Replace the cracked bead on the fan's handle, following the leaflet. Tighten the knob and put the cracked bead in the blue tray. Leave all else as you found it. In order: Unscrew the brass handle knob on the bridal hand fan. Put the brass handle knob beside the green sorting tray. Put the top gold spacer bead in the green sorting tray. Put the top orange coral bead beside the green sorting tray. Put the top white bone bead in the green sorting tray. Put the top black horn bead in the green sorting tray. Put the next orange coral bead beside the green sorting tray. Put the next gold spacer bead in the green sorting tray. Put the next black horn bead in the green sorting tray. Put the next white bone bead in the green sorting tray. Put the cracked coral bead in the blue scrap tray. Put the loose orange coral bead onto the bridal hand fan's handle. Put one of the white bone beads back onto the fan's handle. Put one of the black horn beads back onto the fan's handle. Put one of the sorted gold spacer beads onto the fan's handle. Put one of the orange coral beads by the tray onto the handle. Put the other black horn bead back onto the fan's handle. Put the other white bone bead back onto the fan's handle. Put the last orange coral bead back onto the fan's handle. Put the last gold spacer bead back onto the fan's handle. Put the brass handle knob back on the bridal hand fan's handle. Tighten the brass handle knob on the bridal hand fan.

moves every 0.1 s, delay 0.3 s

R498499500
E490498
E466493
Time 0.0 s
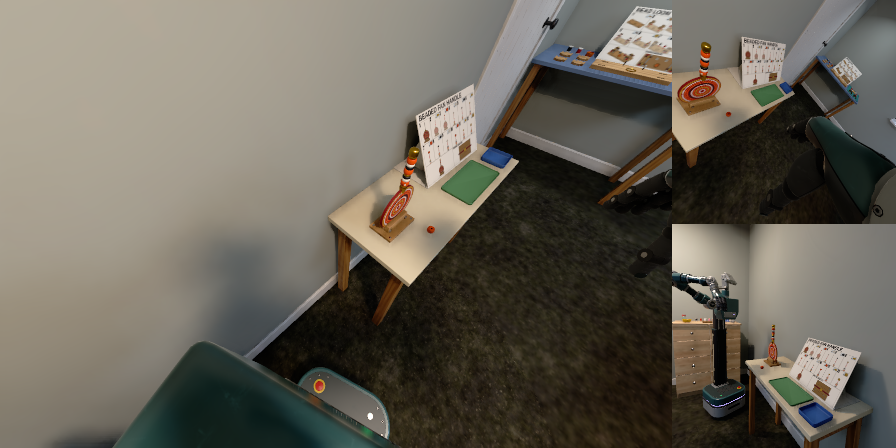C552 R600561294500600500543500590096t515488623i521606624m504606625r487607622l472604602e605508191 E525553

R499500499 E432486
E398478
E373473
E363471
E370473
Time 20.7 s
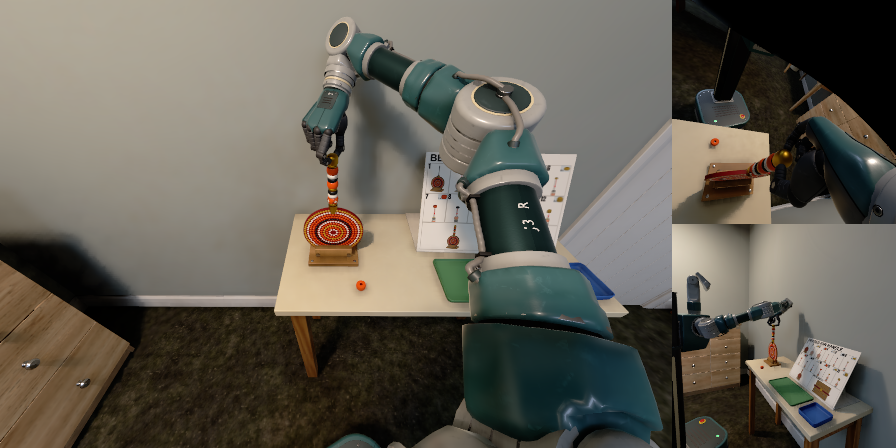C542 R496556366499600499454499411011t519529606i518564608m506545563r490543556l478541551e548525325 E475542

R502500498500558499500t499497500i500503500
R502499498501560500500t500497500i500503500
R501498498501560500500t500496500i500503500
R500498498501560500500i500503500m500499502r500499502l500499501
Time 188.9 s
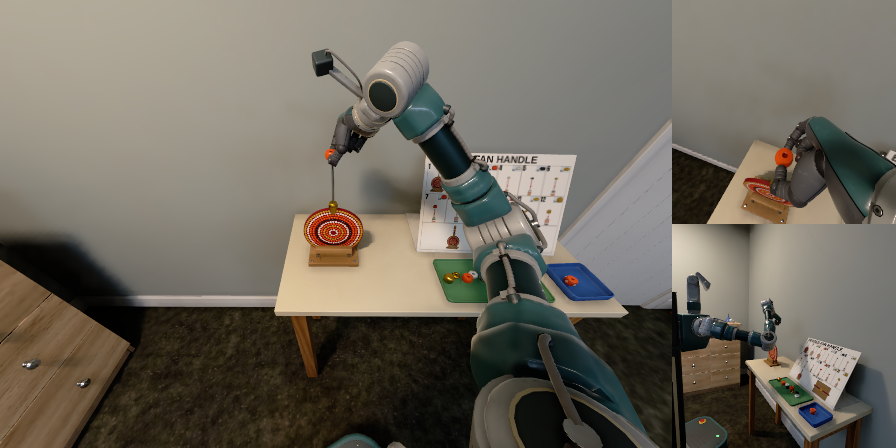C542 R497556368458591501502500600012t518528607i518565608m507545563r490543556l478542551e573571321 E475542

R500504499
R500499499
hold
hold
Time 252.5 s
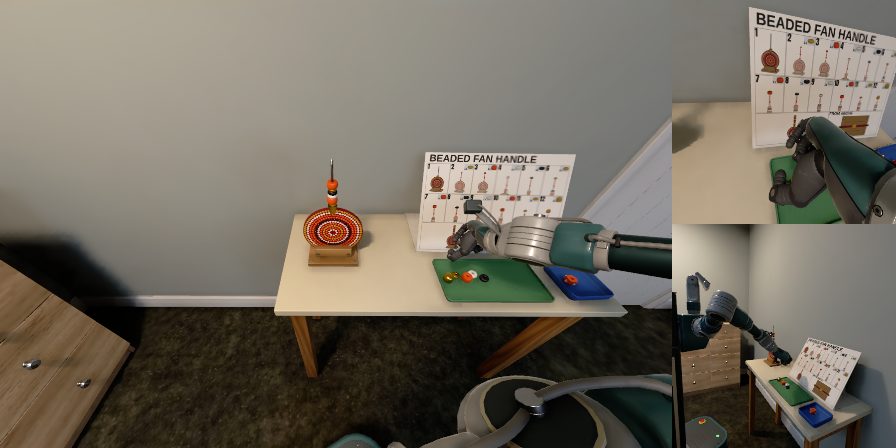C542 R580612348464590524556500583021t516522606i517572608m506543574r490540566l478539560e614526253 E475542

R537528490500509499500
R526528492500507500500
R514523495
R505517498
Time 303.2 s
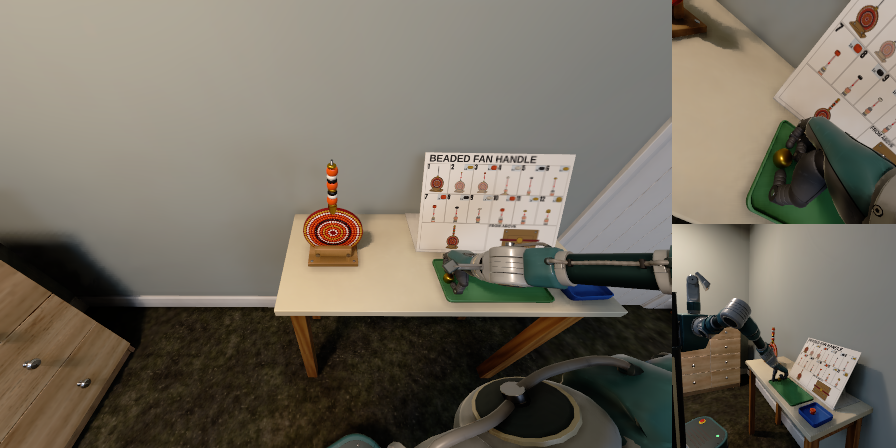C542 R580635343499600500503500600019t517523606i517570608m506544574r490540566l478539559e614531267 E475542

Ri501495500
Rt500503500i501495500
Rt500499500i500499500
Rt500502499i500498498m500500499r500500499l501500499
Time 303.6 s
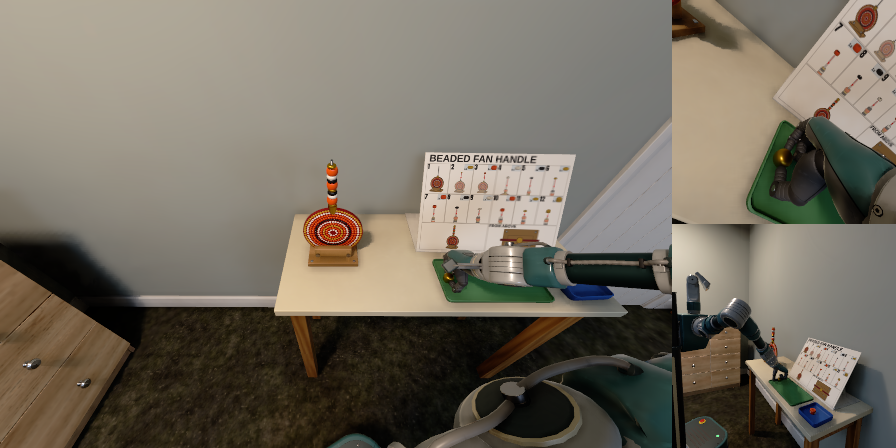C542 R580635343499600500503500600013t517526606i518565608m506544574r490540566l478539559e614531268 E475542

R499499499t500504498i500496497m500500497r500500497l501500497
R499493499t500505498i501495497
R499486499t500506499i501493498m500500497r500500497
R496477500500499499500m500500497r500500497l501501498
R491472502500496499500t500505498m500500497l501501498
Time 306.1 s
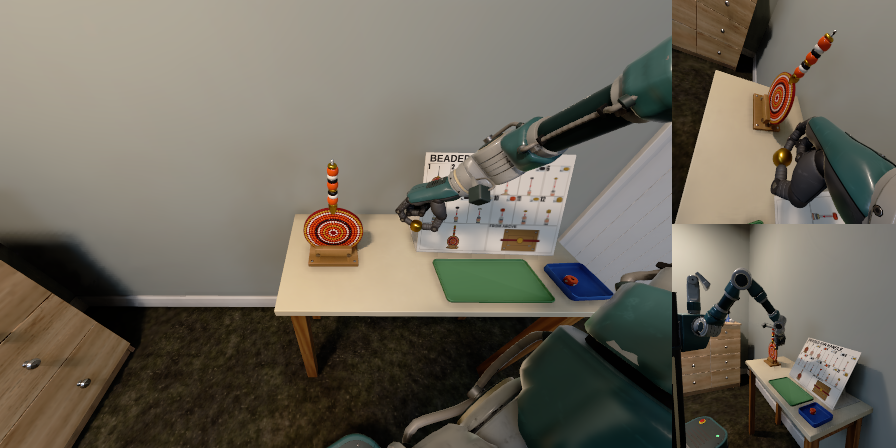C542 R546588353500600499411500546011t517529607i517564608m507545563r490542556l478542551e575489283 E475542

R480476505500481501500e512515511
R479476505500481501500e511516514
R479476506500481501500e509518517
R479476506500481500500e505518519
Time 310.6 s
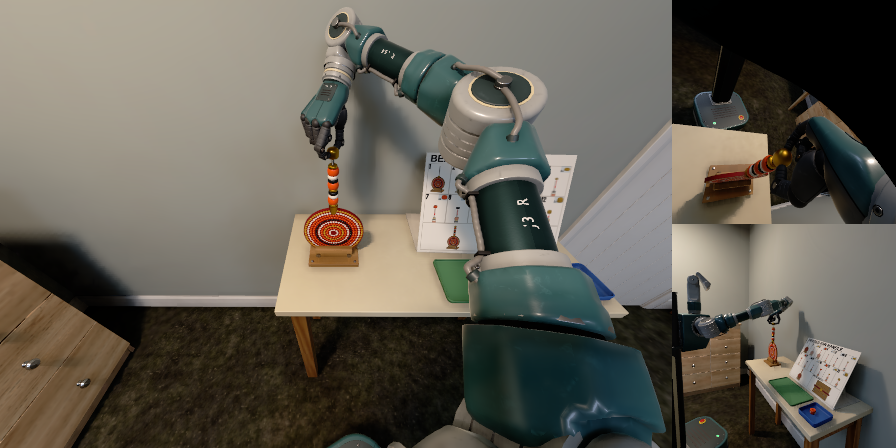C542 R495553367499600500451499413011t517529607i517564608m507545563r490542556l478542551e547524325 E475542

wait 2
R499500499
R499501499
R499503499
R499504499
R499504499
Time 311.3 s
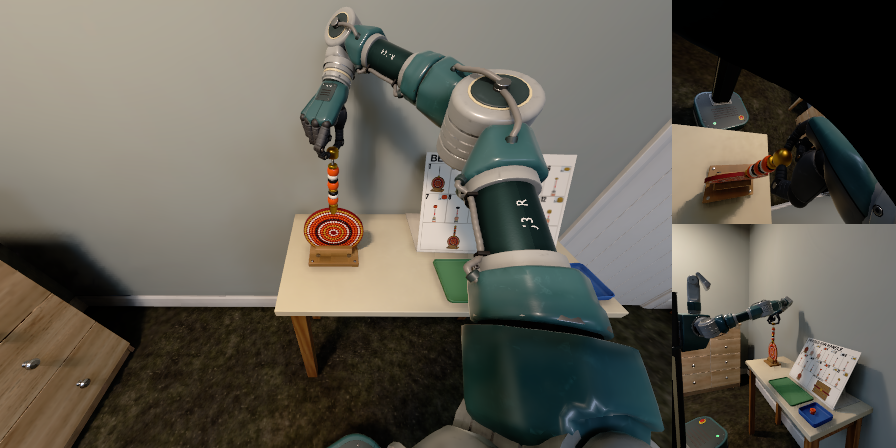C542 R495553367499600499451499413011t517529607i517564608m507545563r490542556l478542551e546524325 E475542

R499504499
R499504498
R500505498i501492496r500501500
hold
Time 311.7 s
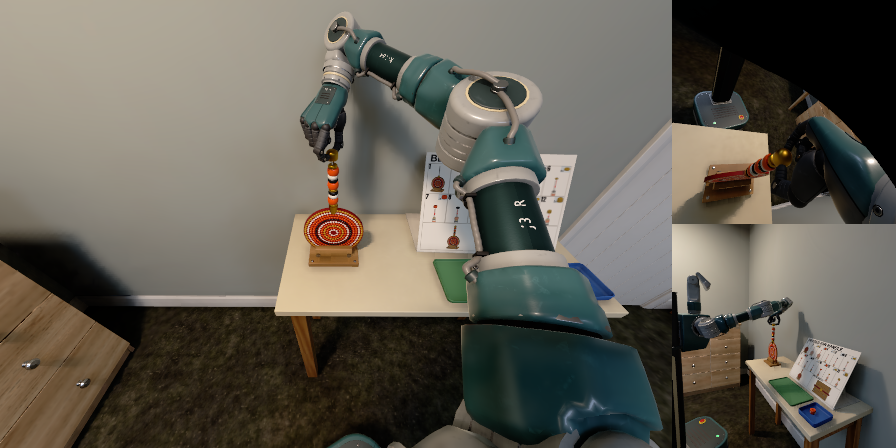C542 R495555367499600499451499413011t518529606i517564608m507545563r490542556l478542551e547524325 E475542

R499501499e497498500
hold
R499499498
hold
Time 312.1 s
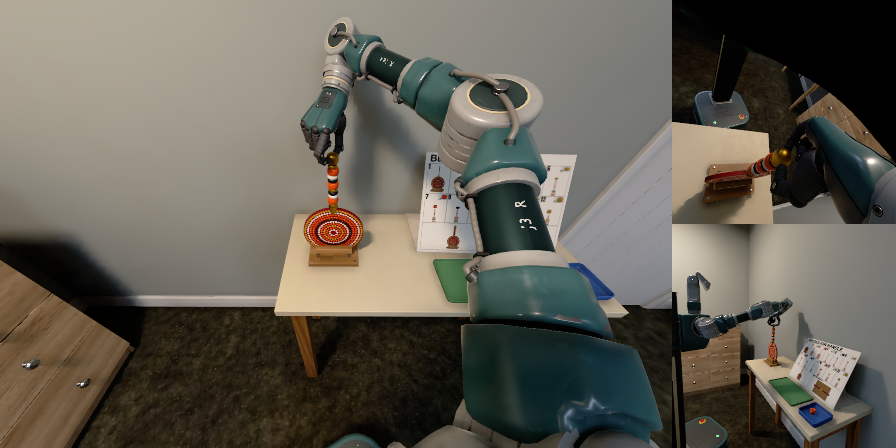C542 R495556367499600499451499413011t518529606i518564608m507545563r490543556l478542551e547524325 E475542

hold
hold
hold
hold
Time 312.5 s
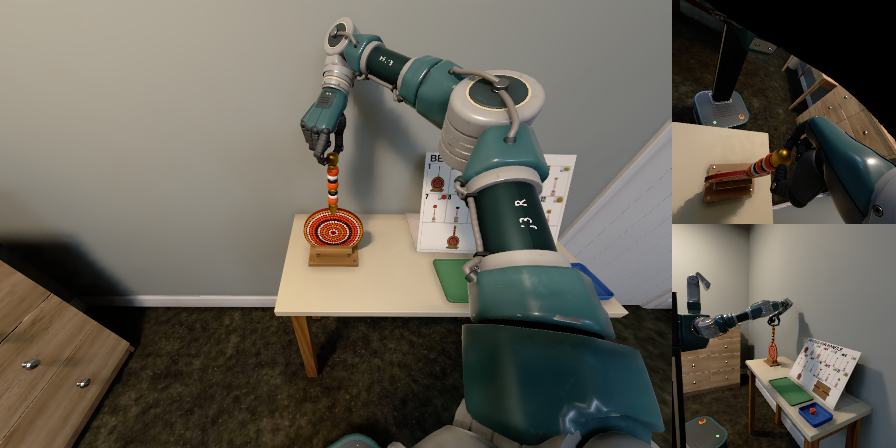C542 R495556367499600500451499413011t518529606i518564608m507545563r490543556l478542551e547524325 E475542

R499499499500507499500
R499500499500515499500t500505498i502491495e512495495
R500500500501520500500
R500500500501521500500t500506498
R500500500500521500500
R500500500500520500500
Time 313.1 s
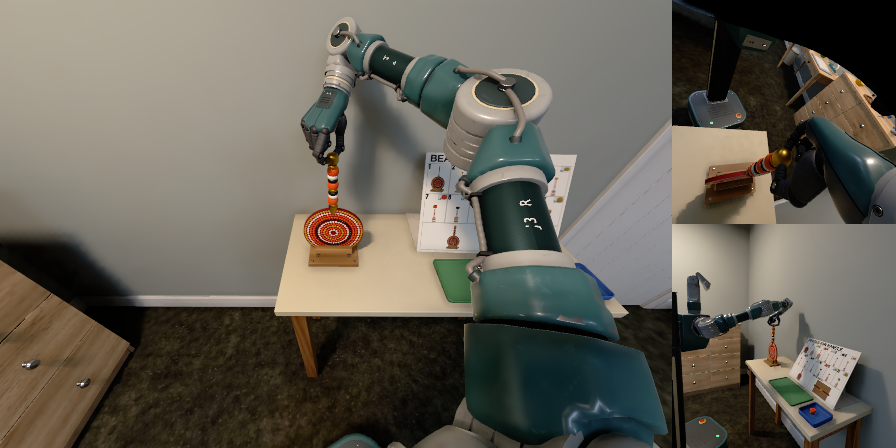C542 R495556367500600499440499420011t518529607i518564608m507545563r490543556l478542551e551522323 E475542

R500500500500520500500
R500500500501520500500
R500500500501520500500e520500493
R500500499500520499500
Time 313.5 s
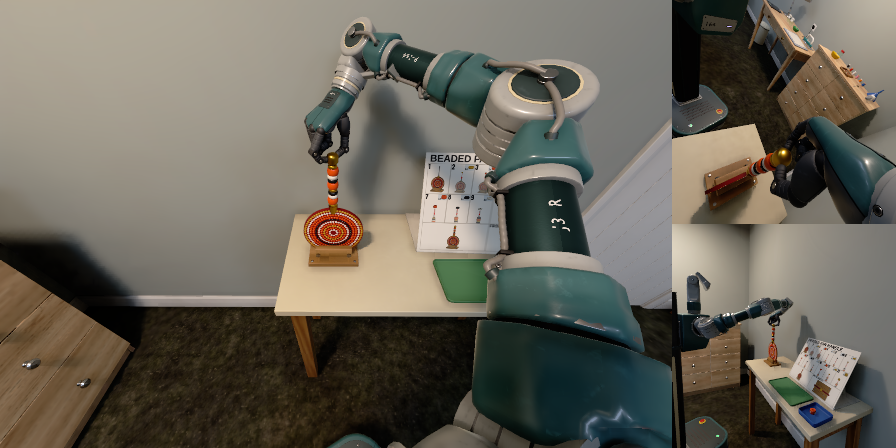C542 R495556368500600499420499441011t518529607i518564608m507545563r490543556l478542551e560520321 E475542

R500501500500520500500
R500501499501520500500
R500501499501520500500
R500501500500520499500
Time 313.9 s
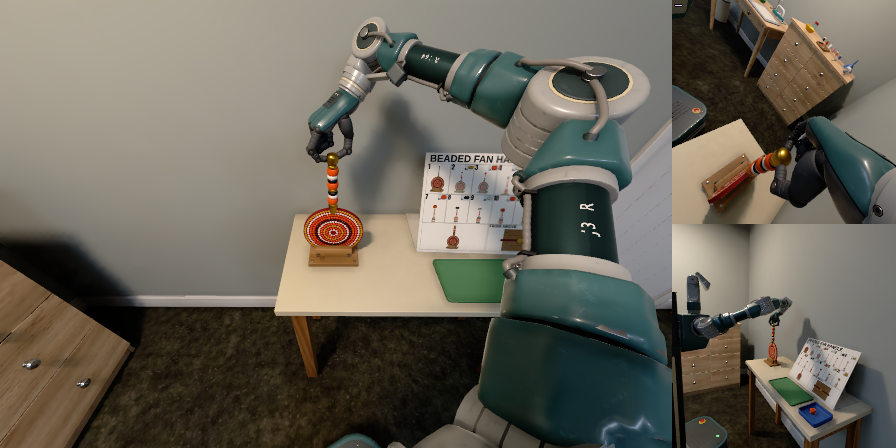C542 R496556368500600499406500466011t518528607i518564608m507545563r490543556l478542551e567519317 E475542

R500501500500521499500e514499491
R500501500501521500500
R500501500501520500500
R500501500500520500500
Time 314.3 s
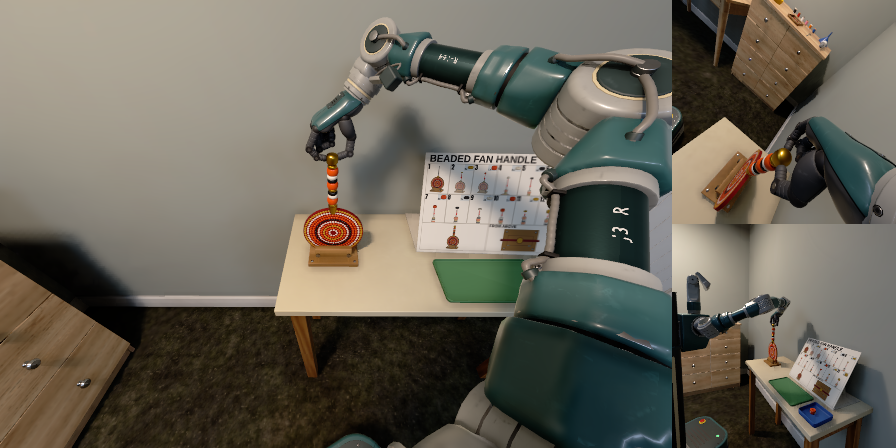C542 R496556369500600499400500493011t518528607i518564608m507545563r490543556l478542551e573517313 E475542

R500501500500520499500
R500501500500520499500
R500501500501520499500
R500501500501520500500
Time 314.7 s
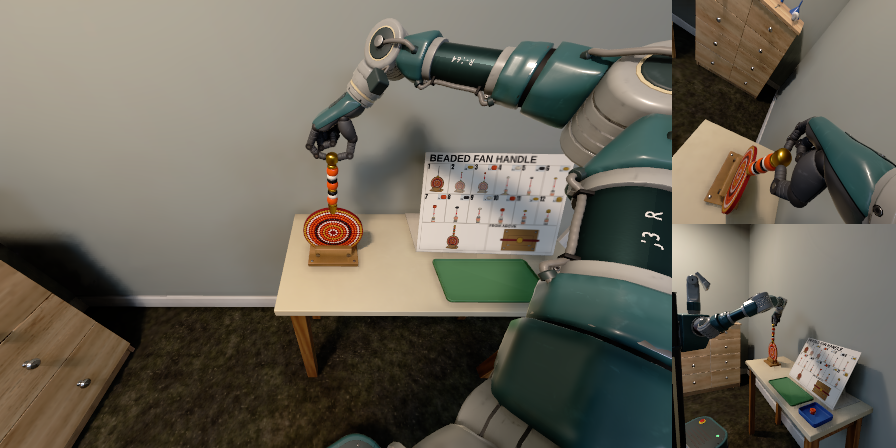C542 R496556369499600499402499522011t518528607i518563607m507545563r490543556l478542551e578515309 E475542

R499501500501519500500
R498501499500518499500e493475485
R498502498499517499500e476453475
R498502498499519499500
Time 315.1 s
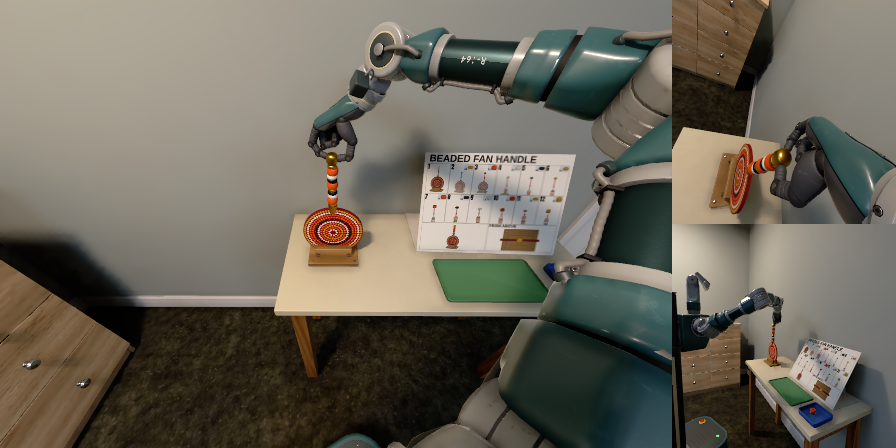C542 R497556369499600500412499548011t518528607i518563607m507545563r490543556l478542551e579510304 E475542

R500501499500516499500
hold
hold
R500500500500500500500
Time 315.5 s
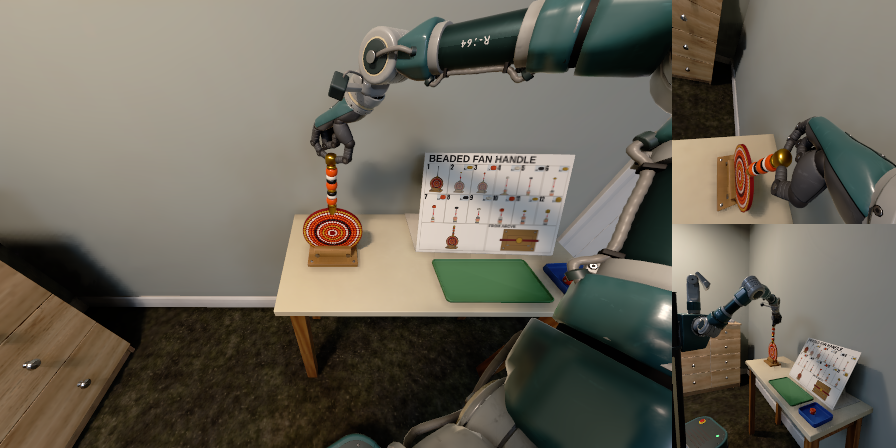C542 R497556369499600499427500568011t517528607i518563607m507545563r490543556l478542551e567491293 E475542

hold
Rt501507496i501492497
hold
hold
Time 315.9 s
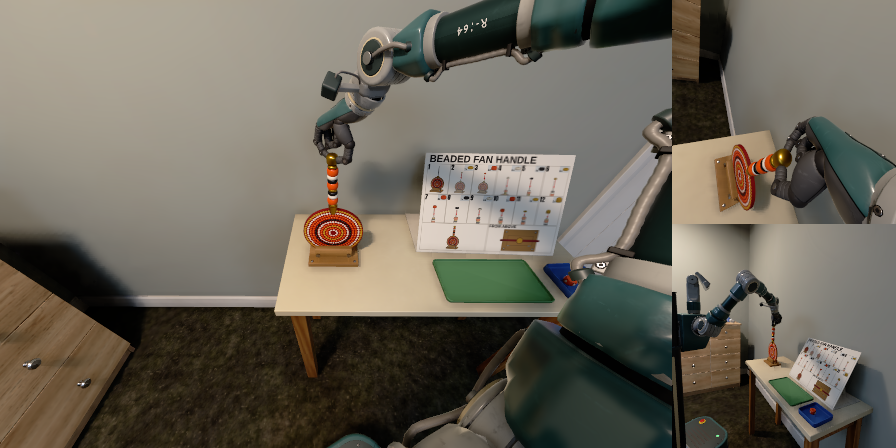C542 R497556369499600499430500571011t517528607i518563607m507545563r490543556l478542551e567490292 E475542

R499501499500499499500t500504498i500496498
R498501499500495499500t500501500i500499500
R497501499500478499500t499499500i500501500
R497501500500460500500t499498500i500502500
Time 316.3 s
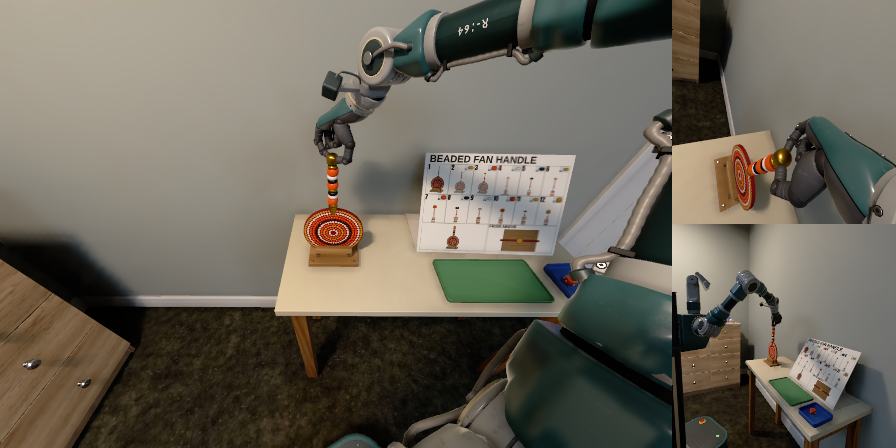C542 R497556369499600499430500571011t518528607i518563607m507545563r490543556l478542551e567490292 E475542

R498501500500449500500t499497500i500502500
R498500500500446501500t499497500i500503500
R498498498499446501500t500496500i500503500
R498498496499446501500t500499500i499504500m500499504r500498503l501498502
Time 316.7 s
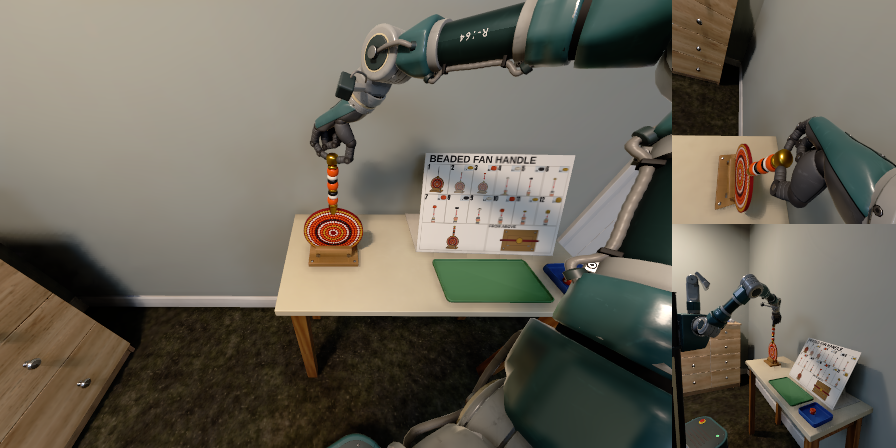C542 R497557369500600500409500542014t518526607i518565608m507545563r490543556l478542551e573503303 E475542

R498498496499446501500t500500499m500499506r500497504l500499502e461522532
R498498497498448501500m500500506r500498506l500499504
R499499497498458501500m500500506r500500504l500499503
R499499497499469501500m500500505r500500503l501497504
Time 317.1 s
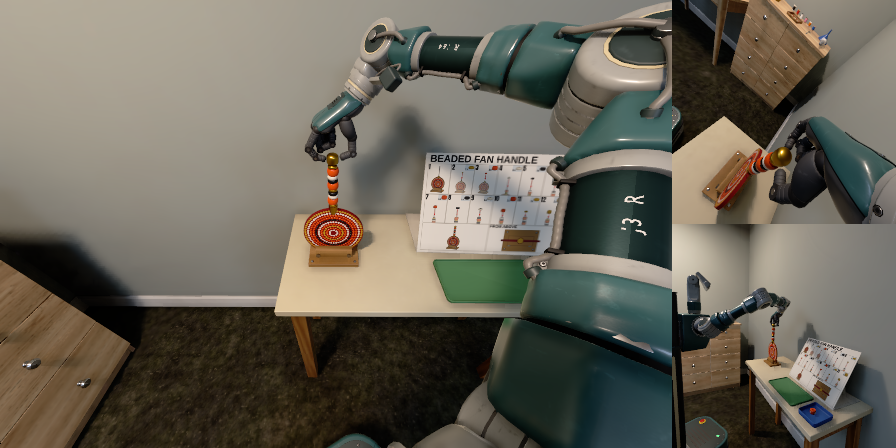C542 R496557368500600500405500469019t517523607i517569608m507544565r490542558l478541552e563513315 E475542

R500498497500476500500m500499504r500500502l501498503
R499498497500478500500r500500502l501500504e478517513
R498499498500480500500r500500502e483528516
R500501499499488499500m500500501r500500502l500500502
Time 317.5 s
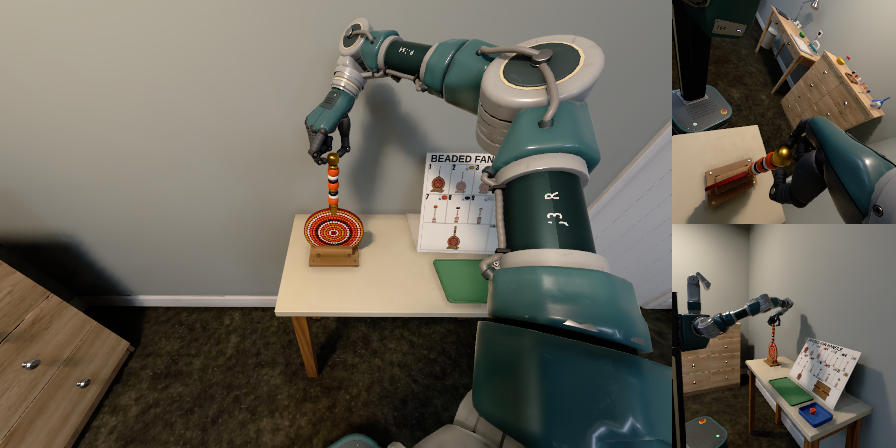C542 R496556368499600500434499425019t517523606i517570608m507544572r490540563l479539556e550517321 E475542

hold
hold
hold
Rt500503500i500497500
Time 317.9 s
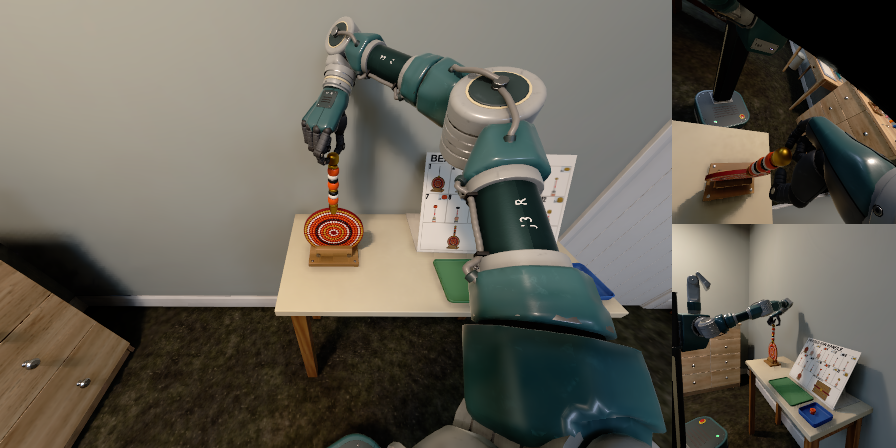C542 R496556368500600499452499412018t517523606i517570608m507543574r490540565l479539560e546523325 E475542

R499500499500501500500t501505500i501495500
hold
Ri500500499
R500499498t500502500i500501500
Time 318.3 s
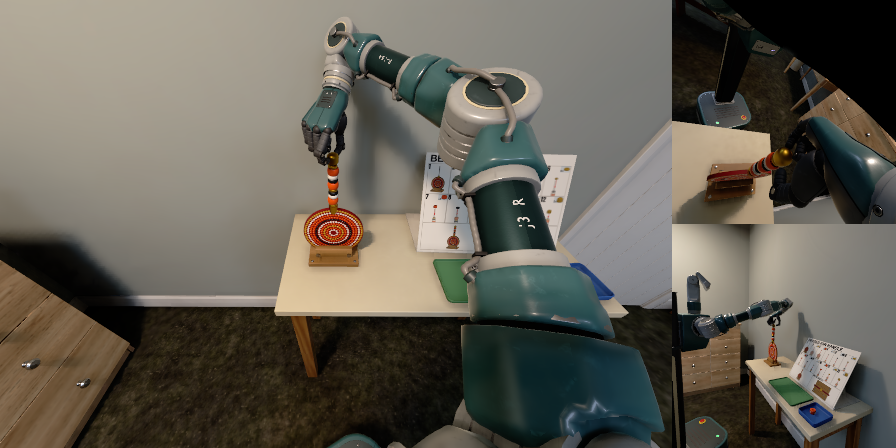C542 R496556368500600499452499412016t517525606i517568608m507543574r490540566l479539560e546523325 E475542

Rt500502500
Rt500503500
R499499498501504500500t500501500
R500500498501521500500t500502499i500496499m500500499l500500499
R501500498501539500500t500505497i501492497m500500497r500500497l501500497
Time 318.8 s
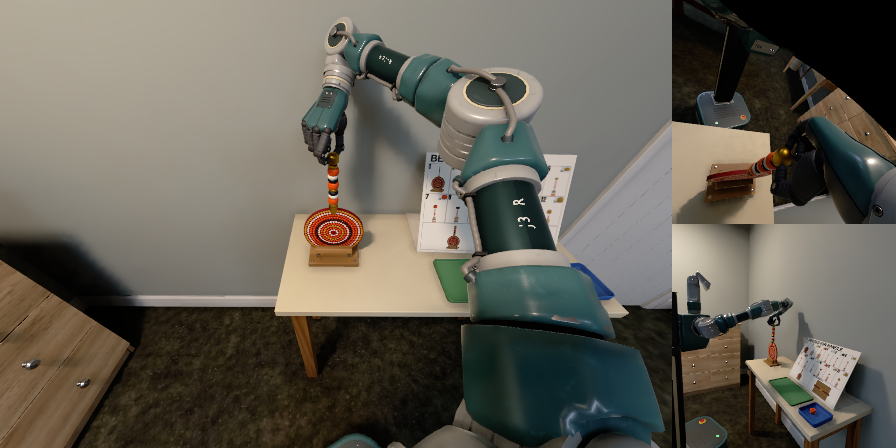C542 R496556368500600499452499412012t517529606i517568608m507543574r490540566l479539560e546523325 E475542

R502500499501550500500t501508496i502491496
R501499499501553500500m500500497r500500497l501501497
R501499499501554500500t501509497i501491497m500500497r500500497l501501497
R501499498501554500500m500500497e543491473
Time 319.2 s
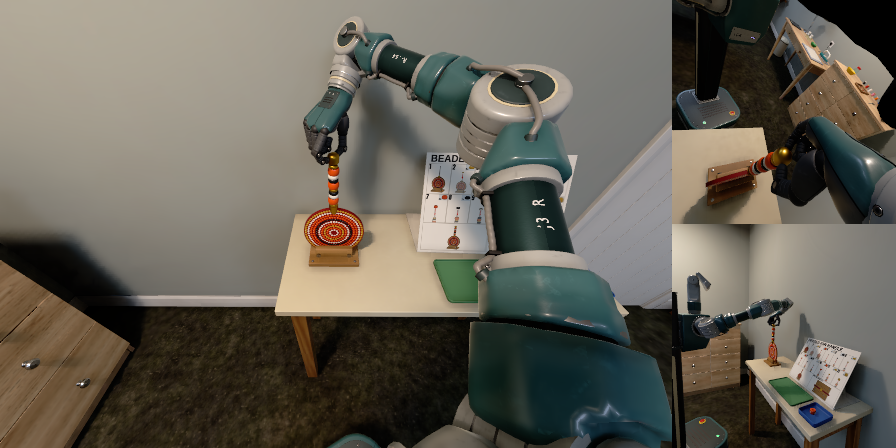C542 R496556368500600500424500435010t517530606i517566607m507543572r490540564l479539558e560521320 E475542

R501499498501553499500t501509497i501492497m500500497r500500497l500500498
R501499498501551500500m500500497r500500497l500500498
R500499498502540500500
R499499498502527500500t502509496m500500497r500501498l500501498
